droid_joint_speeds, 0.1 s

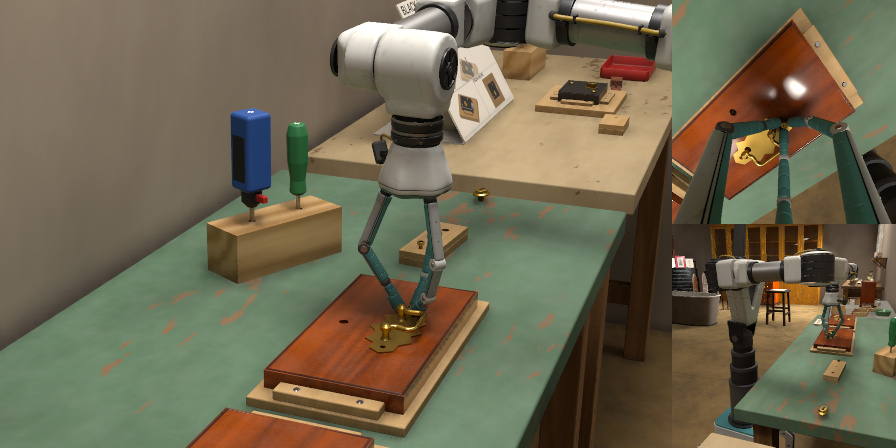R joints 100 12 -93 100 -87 87 64, 414 105 888, 0 0 -100, -91 -41 0, 10, tips 0 -12 199, 11 6 199, -8 5 199. Torso joints 283. Base. Camera -45 1257 1428, 41 -85 -33, -90 -44 1

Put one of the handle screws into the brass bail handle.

[0.04, 0.00, 0.04, 0.00, 0.04, 0.04, 0.00, 0.92, 0.000, -0.017, -0.003, 0.019, 0.007, 0.000, -0.020, 0.018, 0.000, 0.000, 0.000, 0.000, 0.00]
